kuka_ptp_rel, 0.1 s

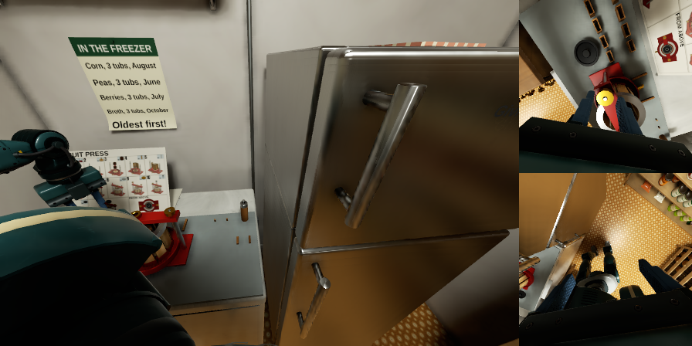R joints 150 45 -99 108 -38 108 -106, 282 -176 516, 0 0 -100, -9 -100 0, 110. L joints 78 130 -84 103 -83 85 -116, 126 633 223, 0 0 -100, 100 3 0, 38. Torso joints 489. Base. Head 34 34. Camera 103 50 586, 69 47 -55, 56 -83 0

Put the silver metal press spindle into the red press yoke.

R: PTP_REL {A1 -0.04, A2 -0.07, A3 -0.02, A4 -0.05, A5 -0.02, A6 -0.02, A7 -0.01}
L: PTP_REL {A1 -0.33, A2 -1.40, A3 1.89, A4 0.12, A5 0.24, A6 1.38, A7 3.41}
L: GRIP(47.0)
